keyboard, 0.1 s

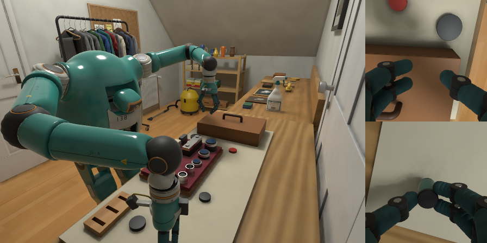R -39 429 318, 0 100 -1, 11 0 99, 15, tips 0 -17 145, 12 16 146, -12 16 146. L 127 342 1006, 0 100 0, -87 0 49, 30, tips 0 24 145, 12 -23 147, -12 -23 147. Base. Camera 508, -1 37 93, 100 2 0

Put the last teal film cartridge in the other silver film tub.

R> d3 r17 w17 x15
